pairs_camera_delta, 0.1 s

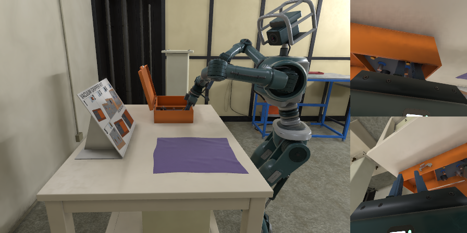R 232 -201 1514, -41 83 38, -25 30 -92, 30. L 59 -21 1346, -43 85 30, -5 31 -95, 17. Base. Camera 441, 1 -95 -31

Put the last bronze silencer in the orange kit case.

R: position x=+0 y=+0 z=+0 | L: grip=+13 | base forward=+0 left=+0 turn_left=+0.0
